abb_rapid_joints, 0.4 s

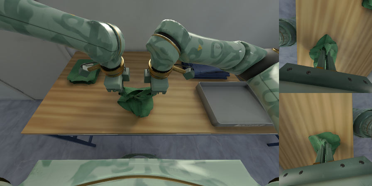R joints 92 24 -76 122 -145 130 138, 394 -60 154, 13 0 -99, -99 0 -13, 5. L joints 127 26 -112 123 123 -82 24, 401 77 155, 13 -1 -99, 99 -3 13, 5. Torso joints 288. Base. Head 0 55. Camera 159 0 472, 57 0 -82, 0 -100 0
T_ROB_R: MoveAbsJ [92.0,24.0,-75.8,122.3,-144.8,130.5,138.1], vmax, fine, tool0;
T_ROB_R: g_MoveTo 4.7;
T_ROB_L: MoveAbsJ [127.3,25.7,-111.9,122.9,122.6,-81.7,23.8], vmax, fine, tool0;
T_ROB_L: g_MoveTo 5.2;
Set_torso [288.0];
Set_base [0.0,0.0,0.0];
Set_head [0.0,55.0];

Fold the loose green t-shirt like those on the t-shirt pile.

T_ROB_R: MoveAbsJ [99.8,23.4,-75.0,113.4,-142.9,130.1,130.6], vmax, fine, tool0;
T_ROB_R: g_MoveTo 0.0;
T_ROB_L: MoveAbsJ [130.5,25.8,-109.5,113.6,127.4,-86.7,16.6], vmax, fine, tool0;
T_ROB_L: g_MoveTo 0.0;
Set_base [0.1,0.0,0.0];
